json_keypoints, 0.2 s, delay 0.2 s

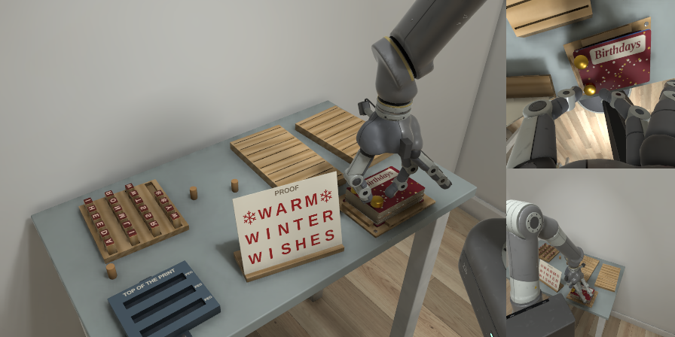R 244 -283 80, 0 0 -100, -95 -32 0, 29, tips 0 -27 176, 30 124 158, 0 25 178, -30 124 158. Base. Camera 445 464 692, 5 -80 -60, -100 -4 -2
{"arm": {"points": [244.4, -283.5, 200.4, 267.4, -275.5, 80.4, 220.7, -291.1, 80.5], "thumb": [0.0, -27.2, 175.6], "index": [30.3, 124.0, 157.7], "middle": [0.0, 25.3, 177.7], "ring": [-30.3, 124.1, 157.5]}, "base": [0.0, 0.0, 0.000]}

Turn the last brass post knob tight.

{"arm": {"points": [245.4, -283.3, 203.6, 255.4, -261.4, 83.5, 234.8, -305.8, 83.7], "thumb": [0.0, -26.7, 175.5], "index": [30.3, 125.1, 157.0], "middle": [0.0, 25.4, 177.6], "ring": [-30.3, 124.7, 157.5]}, "base": [0.2, 0.0, 0.000]}
